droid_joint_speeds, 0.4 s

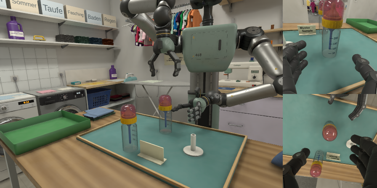R joints 135 38 -123 113 -74 30 76, 489 -216 287, 0 1 -100, 13 99 1, 85, tips 0 -51 145, 23 50 146, 0 51 146, -23 50 147. L joints 47 19 -122 113 66 -34 118, 415 -142 86, 72 -68 -17, -69 -73 0, 95, tips 0 57 145, 23 -55 146, 0 -56 147, -23 -55 147. Torso joints 769. Base. Camera 1219 -114 337, -94 -27 -19, -27 96 -5

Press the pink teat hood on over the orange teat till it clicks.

[0.00, 0.00, 0.00, 0.00, 0.00, 0.00, 0.00, 0.32, 0.000, 0.000, 0.000, 0.000, 0.000, 0.000, 0.000, 0.000, 0.000, 0.000, 0.000, 0.000, 0.00, 0.00, 0.00, 0.01, 0.00, 0.00, 0.00, 0.24, 0.000, 0.000, 0.000, 0.000, 0.000, 0.000, 0.000, 0.000, 0.000, 0.000, 0.000, 0.000, 0.000, 0.000, 0.000, 0.000]
